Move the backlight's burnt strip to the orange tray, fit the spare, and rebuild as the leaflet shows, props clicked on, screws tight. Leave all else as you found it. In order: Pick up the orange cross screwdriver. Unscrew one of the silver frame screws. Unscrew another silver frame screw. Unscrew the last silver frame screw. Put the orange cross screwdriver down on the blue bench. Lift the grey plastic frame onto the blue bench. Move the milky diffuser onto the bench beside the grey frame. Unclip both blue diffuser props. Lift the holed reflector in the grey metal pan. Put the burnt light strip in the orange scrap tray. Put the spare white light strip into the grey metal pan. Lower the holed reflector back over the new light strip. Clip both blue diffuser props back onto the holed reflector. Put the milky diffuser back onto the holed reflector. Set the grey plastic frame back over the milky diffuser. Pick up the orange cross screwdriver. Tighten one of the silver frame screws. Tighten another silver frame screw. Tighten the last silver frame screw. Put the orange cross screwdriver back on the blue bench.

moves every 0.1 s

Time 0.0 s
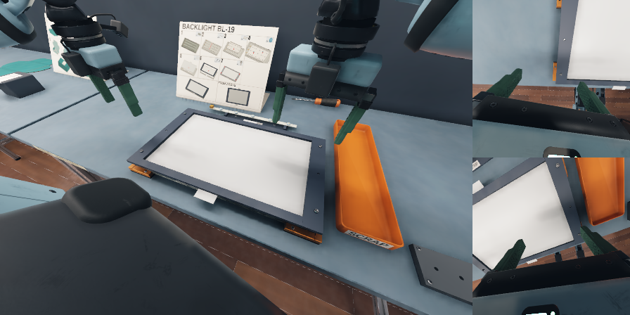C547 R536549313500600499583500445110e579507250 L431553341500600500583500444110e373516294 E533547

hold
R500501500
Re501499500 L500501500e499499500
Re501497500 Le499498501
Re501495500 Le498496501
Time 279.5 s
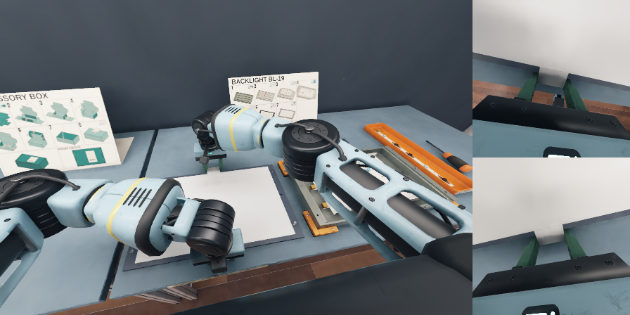C545 R480624356500600500401500485050e537553308 L492625277500600500599500515050e415563285 E490545

R500492500 L500492500
R500482500 L500483500
R501473500 L500474501
R500472499 L500472500e501482503
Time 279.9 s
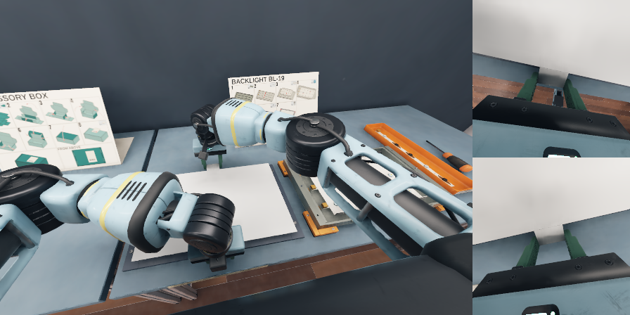C545 R480618356500600500401500485050e539549309 L492618277500600500599500515050e415560286 E490545

R500475499 L500476500e501482503
R500482499 L500483500
R500491500 L500491500
hold
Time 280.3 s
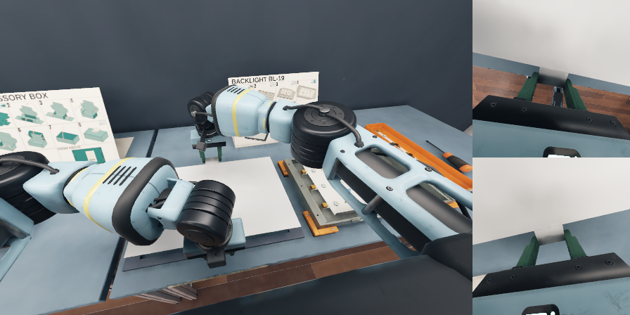C545 R480610356500600500401500485050e540545309 L492611277500600500599500515050e415554287 E490545

hold
hold
hold
B500498500
B500495500
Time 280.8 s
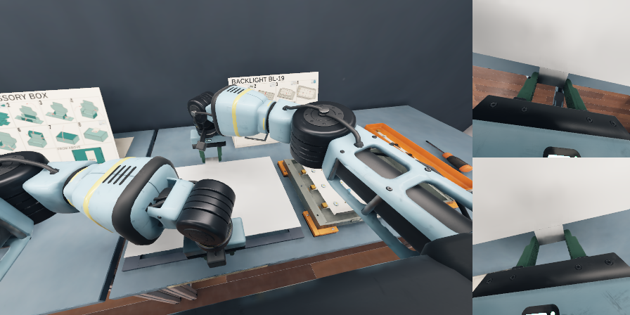C545 R480610356500600500401500485050e540545309 L492611277500600500599500515050e415554287 E490545

B500492500
B500489500
L501499500 B500485500
B500482499
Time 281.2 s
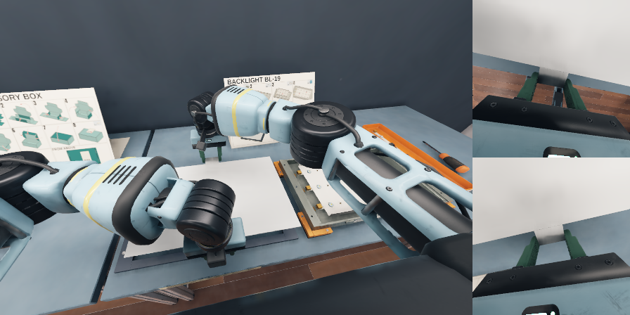C545 R480610356500600500401500485050e539545309 L492610277500600500599500515050e414554286 E490545

R501499500 B500479499
B500476500
B499473500
B499471499
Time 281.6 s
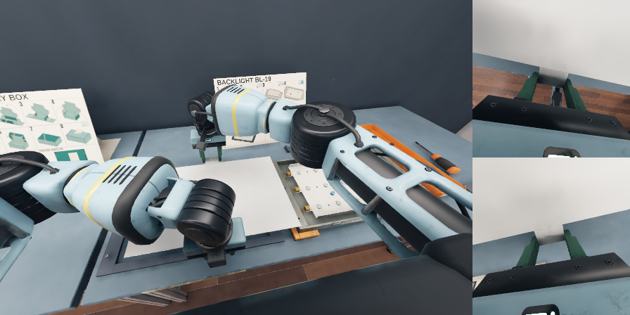C545 R480610356500600500401500485050e540545309 L492610277500600500599500515050e415554286 E490545

B500469499
B500467500
B500465500
B500464499
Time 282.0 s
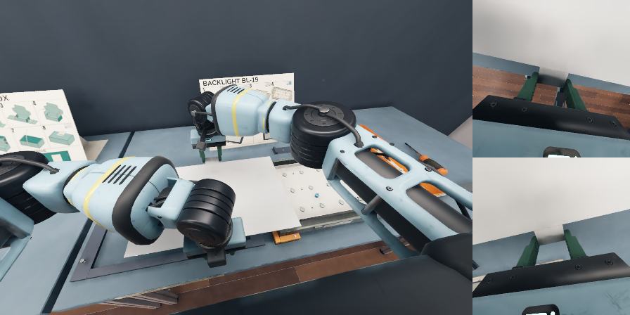C545 R480610356500600500401500485050e538545309 L492610277500600500599500515050e413554286 E490545

B500463499
B500462499
B499461499
B499461499
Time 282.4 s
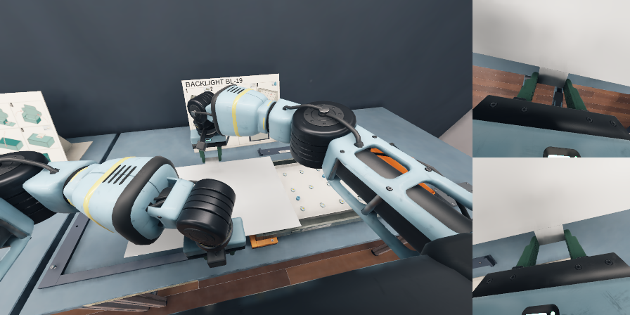C545 R480610356500600500401500485050e538545309 L492610277500600500599500515050e413554286 E490545

B500461500
B500461500
B500462499
B500463499
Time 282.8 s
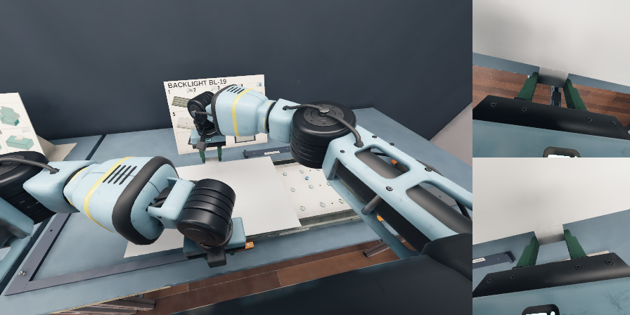C545 R480610356500600500401500485050e540545309 L492610277500600500599500515050e415554286 E490545

B500465499
B500466500
B499467500
B499469500
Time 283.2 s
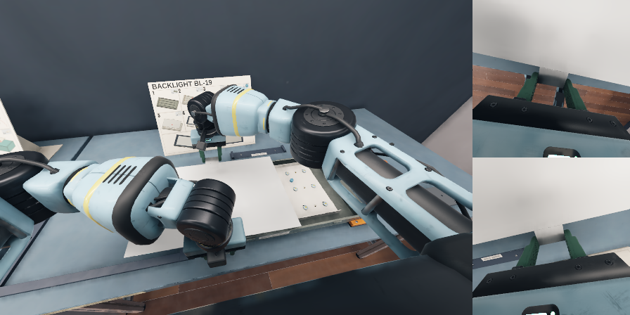C545 R480610356500600500401500485050e538545309 L492610277500600500599500515050e414554286 E490545

B500472499
B500475499
R499500500 B500477499
B500480500
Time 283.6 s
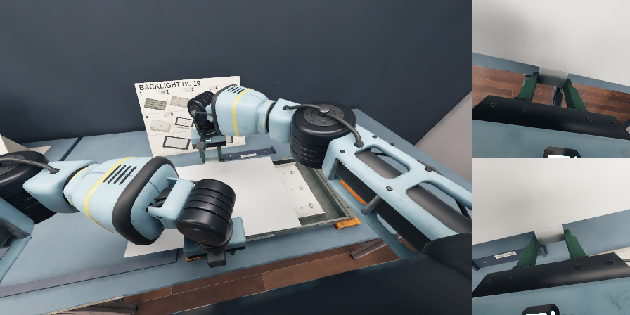C545 R480610356500600500401500485050e539545309 L492610277500600500599500515050e414554286 E490545

B500483500
B500486500
B500490500
B500493500
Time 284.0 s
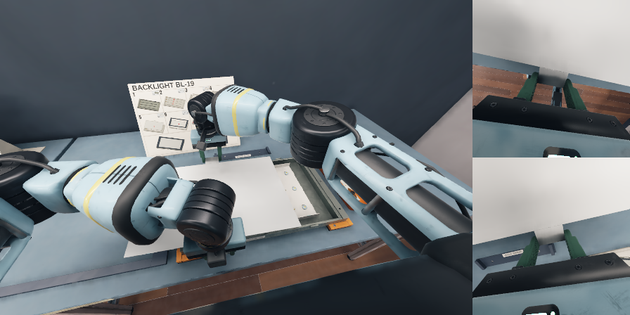C545 R480610356500600500401500485050e540545309 L492610277500600500599500515050e415554286 E490545

hold
hold
hold
R513500503 L514500503
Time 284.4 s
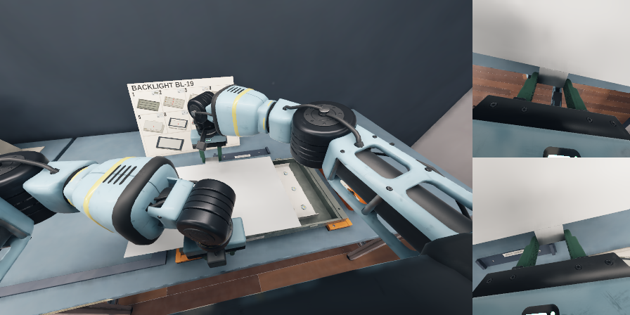C545 R480610356500600500401500485050e540545309 L492610277500600500599500515050e416554287 E490545

R529500506 L530500506
R544499509500499500500 L545499509500499500500
R550499510 L553499510
R552500511500499500500 L555500510500499500500
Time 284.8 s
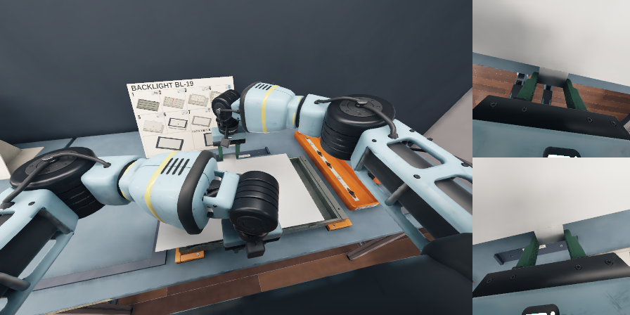C545 R496610359500600501401500484050e556543313 L509610281500600500599500516050e432555290 E490545

R549503511 L551503509
R534510508 L537510507e535502499
R518516504 L520516503501499499500
R505511502 L507512500
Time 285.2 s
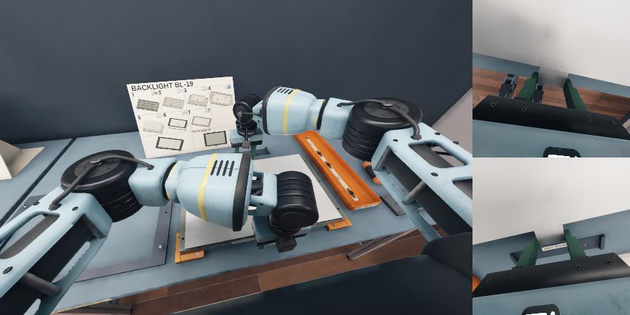C545 R511614363500600501401500483050e569544313 L525615284500600499599500517050e448557290 E490545

R500504501499500500500
L500500499
hold
L500500499
hold
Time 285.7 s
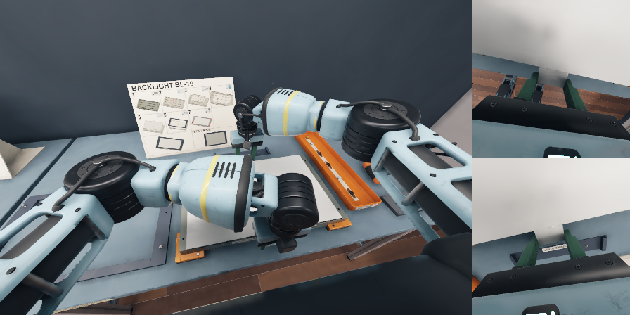C545 R512615363500600500401500483050e569545313 L526616284500600500599500517050e449557290 E490545

hold
R500500500 L500501499
R500502500 L501503498
R500503500 L501504498500500500500
R499502501 L500503499
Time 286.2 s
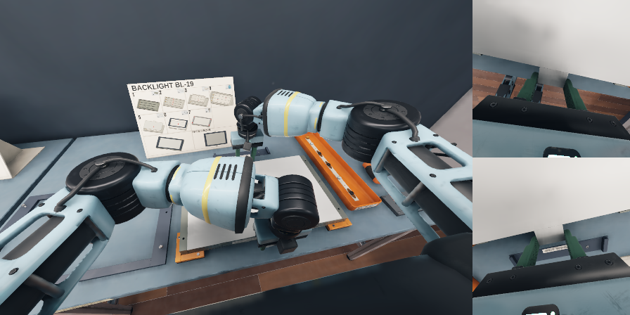C545 R512616362500600500401500483050e569546313 L526617284500600500599500517050e449558290 E490545

R500501502 L500501500
R500500503500500500500 L501501501
R498499502 L499500500
R496499501 L497500499
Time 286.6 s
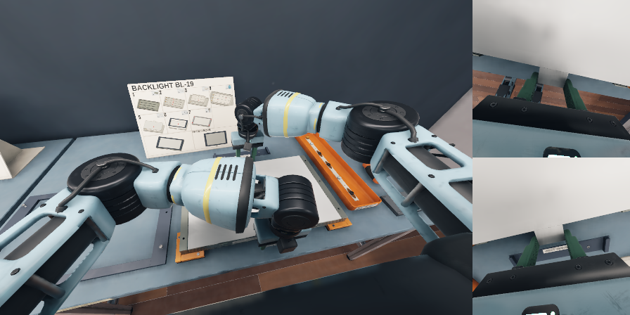C545 R513617363500600500401500483050e569546313 L526617285500600500599500517050e449558290 E490545

R496499499 L497500497
R498499497 L499500496
R500499498 L501500496
R501499500 L503500498
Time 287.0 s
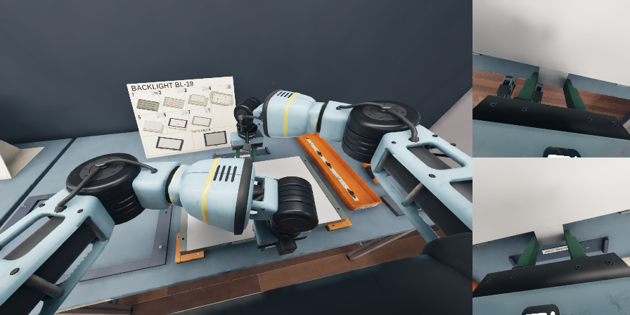C545 R512617362500600500401500483050e570546313 L526617284500600500599500517050e449558290 E490545

L502500499
R499499501 L500500500
R498500502
L499501500
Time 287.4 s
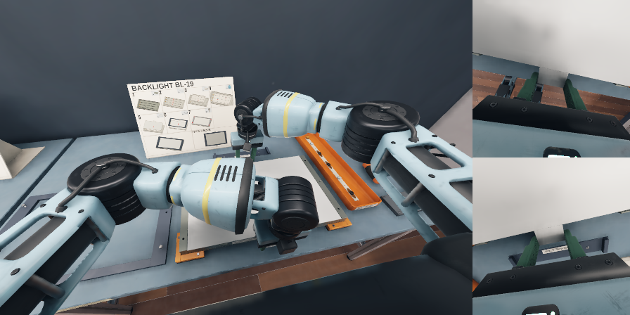C545 R512617362500600500402500483050e569546313 L526618284500600500598500517050e449559290 E490545

hold
R500500501
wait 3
R500499501 L500500499
R500498501
R501498503 L501499501
R502498504 L502499502
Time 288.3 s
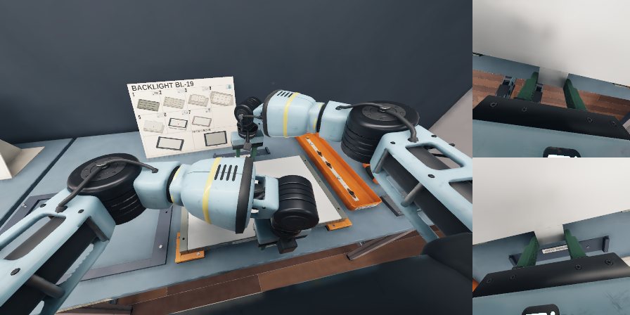C545 R513617363500600500401500483050e569546313 L526617285500600500599500517050e449558290 E490545

R498499503 L499500501
R495499501 L495500500
R495499498 L496500496
R498499496 L498500494
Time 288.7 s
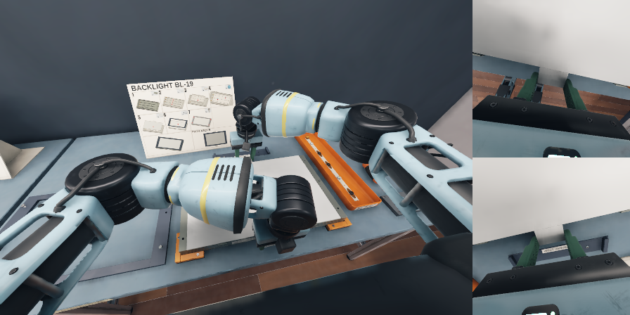C545 R512617362500600500402500483050e568546313 L525617284500600500598500517050e448559290 E490545

R501500496 L502500494
R504499499 L504500497
R503499503 L504500501
R501499506 L502500504
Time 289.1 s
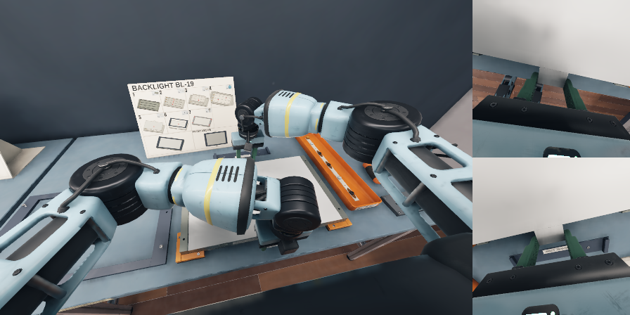C545 R513617363500600500402500483050e570546313 L527617284500600500598500517050e450559290 E490545

R499499504 L499500502
R498500500 L498500498
R498500499 L498501497
R499501500 L499501498
hold
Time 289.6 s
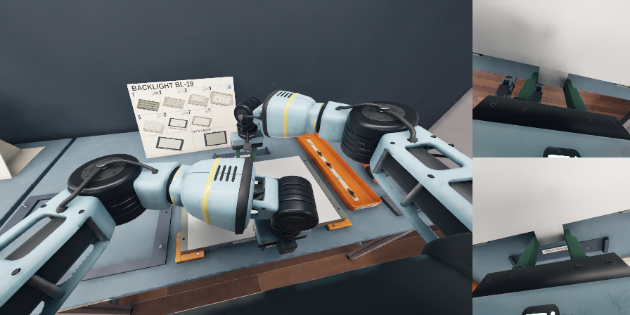C545 R512617363500600500402500483050e569546313 L526618284500600500599500517050e449559290 E490545

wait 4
R500500500500500500500 L500500500
hold
hold
hold
R500500500500500500516 L500500500500500500516
hold
hold
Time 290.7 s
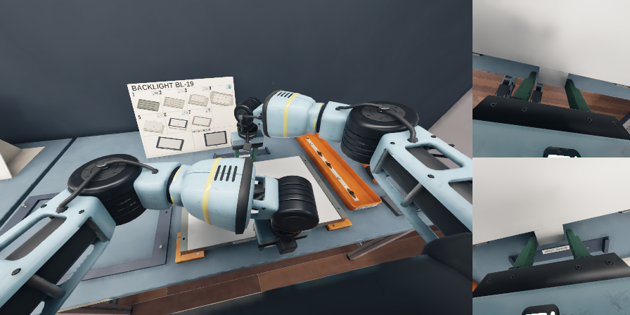C545 R512617363500600500402500483065e569546313 L526617284500600500598500517065e449559290 E490545

hold
hold
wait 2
Re502508500
R500500500501500500500e503514500
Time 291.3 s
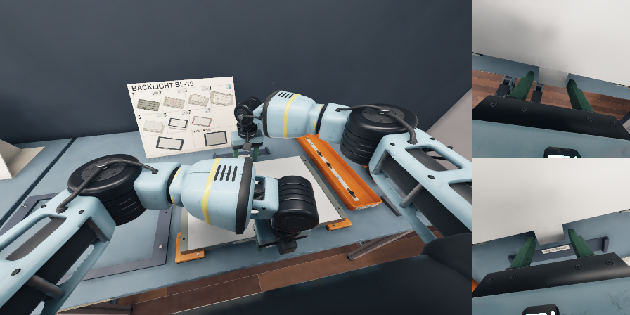C545 R512617362500600500402500483066e570547313 L526617284500600500599500517066e449559290 E490545

Re503515499
Re501514499
R500498500e501513499 L499498500
R500486500 L499486499
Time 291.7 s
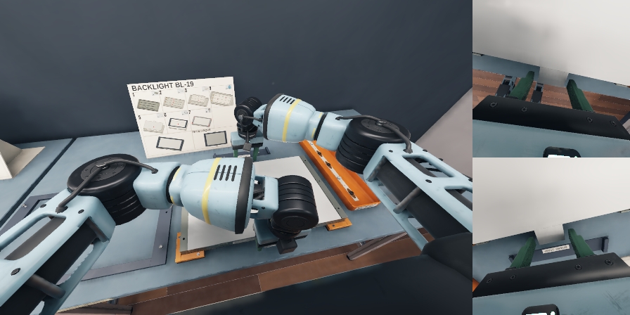C545 R512617363500600500402500483066e571554313 L526617284500600500599500517066e449559290 E490545

R496475497 L495475499
R481474485 L478474501
R464483472 L459480503
R453493465 L445489504
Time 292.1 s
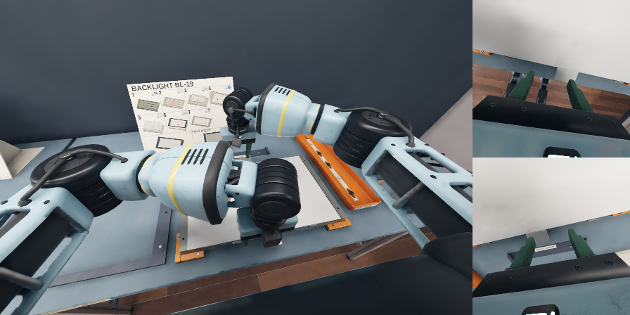C545 R504607357500600501402500483066e568550313 L517607285500600500598500517066e439554291 E490545

R450500462 L438498505e439496493
R450503460499500500500 L437501504
R450503460 L437501504
R450503460 L437502503
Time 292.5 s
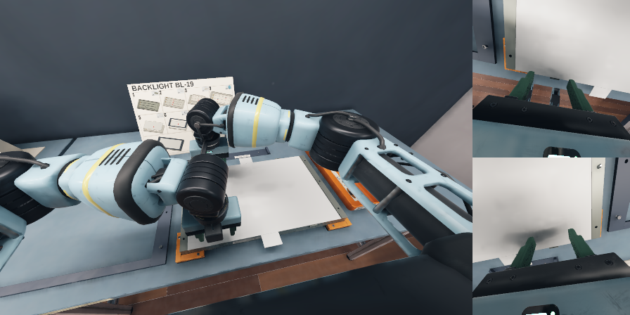C545 R480608338500600500402500483066e554551312 L486607287501600500598499517066e412553286 E490545

R450503460 L436502503
R450503460 L436501503e442495465
R450503461 L437501504e447493461
R453502462 L437501503e451495456
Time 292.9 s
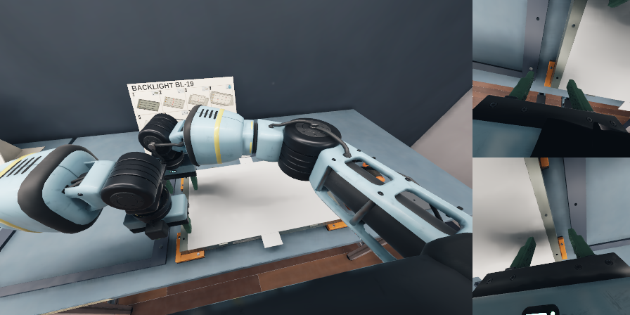C545 R458609320500600500402500483066e536551308 L459607288501600500599499517066e387552270 E490545

R457502465 L436501502e454496451
R467502474 L437501502e460496449
R478501483e479504487 L438501502e467495449
R489500492e490505493 L438501503
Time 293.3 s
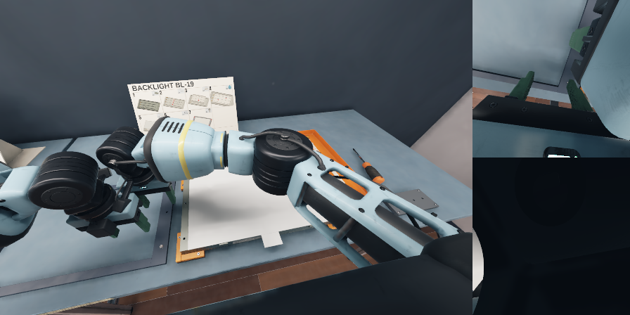C545 R445610310500600500402500483066e522553301 L431608289501600500599499517066e369550248 E490545

L437502502
L437501502
L437501501
L437501501
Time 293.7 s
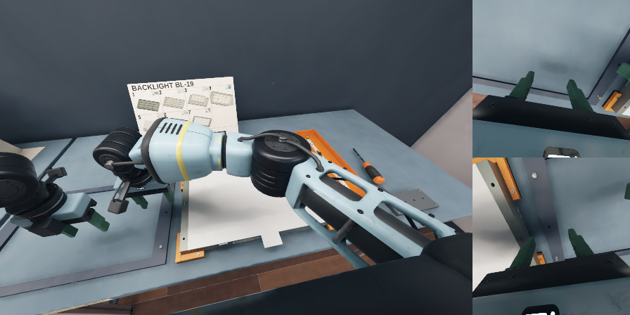C545 R445610310500600500402500483066e521553300 L403608290500600500598500517066e361549228 E490545

L437501501
L436501500
L436501500
L437501500
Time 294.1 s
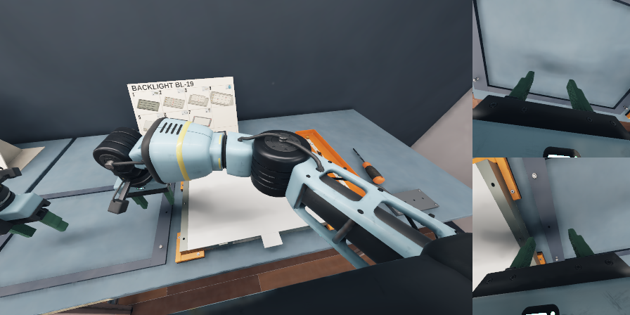C545 R445610310500600500402500483066e521553300 L375609290500600499598500517066e359548216 E490545

L438501500501500500500
L437501500
L438501501e500498500
L440501500e500497507
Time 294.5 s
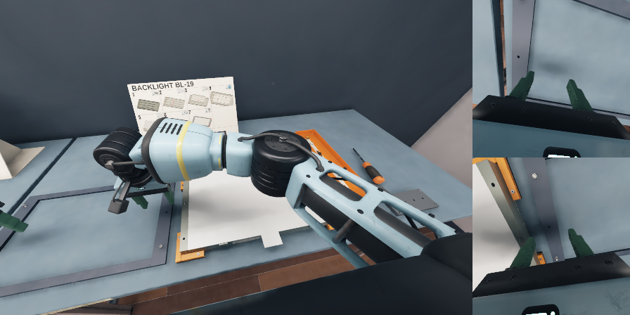C545 R445610310500600500402500483066e521553300 L348609289501600500598499517066e358548213 E490545

L445500500
L459501500
L472501499
L487500500
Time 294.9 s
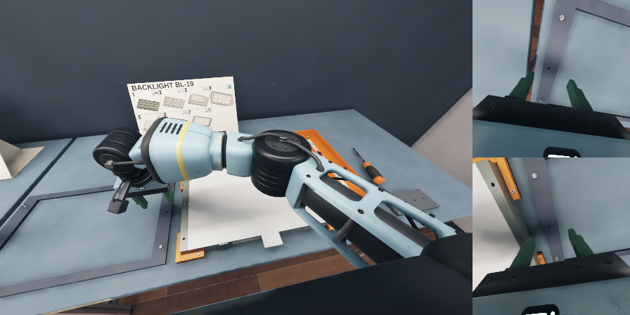C545 R445609310500600500402500483066e521553300 L331609288501600500598499517066e359547217 E490545

hold
L500500501
hold
hold
R500502499500500500492 L500502500500500500492
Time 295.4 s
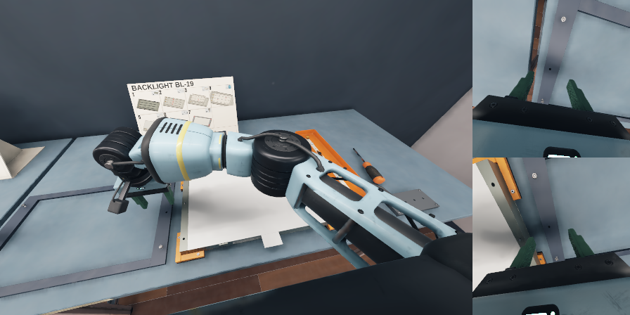C545 R445609310500600500402500483066e521553300 L331609289500600500598500517066e359548217 E490545

R501512498 L500512501
R502522498 L500523502
R501528499 L500529502500501500500
R500528500 L500529501
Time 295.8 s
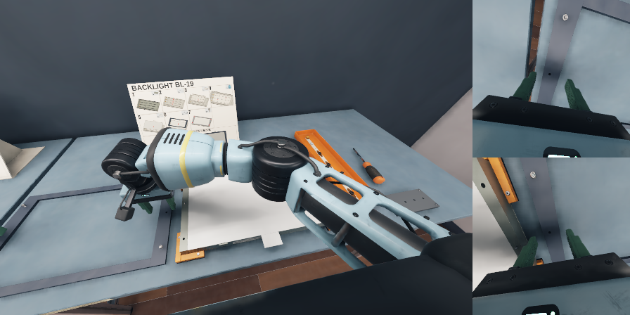C545 R445618309500600500402500483058e521557300 L331618289500600500599500517058e359550219 E490545

R500523499 L500524500
R500516499 L500517500
R500509500 L500509500
hold
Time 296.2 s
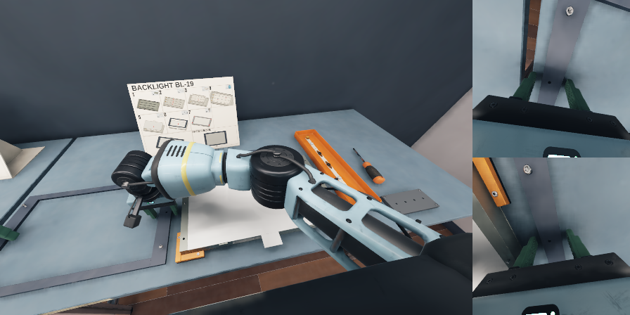C545 R445625309500600500402500483058e521561299 L331625289500600500599500516058e359552220 E490545

hold
R500502500499500500460 L500503500500500500460
R500502500499500501460 L500503500500500499460
R499502500500500501460 L501503500500500499460
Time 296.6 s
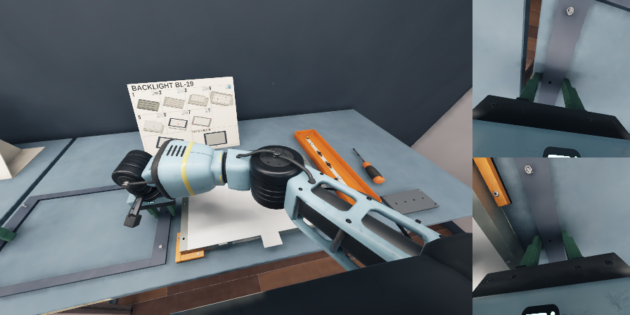C545 R445625309500600500402500482038e521561299 L331625289500600500599500516039e359552220 E490545

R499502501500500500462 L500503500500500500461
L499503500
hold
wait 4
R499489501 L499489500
